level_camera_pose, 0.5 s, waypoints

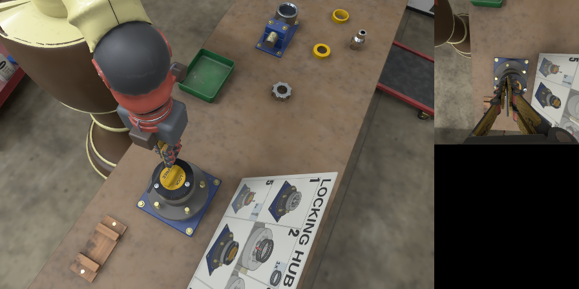R -93 535 216, 0 100 -1, 93 0 -37, 4. Camera 726, 1 91 40, 100 -1 0
R477634304500600499593500463004

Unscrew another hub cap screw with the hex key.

R476634305499600499510499401000
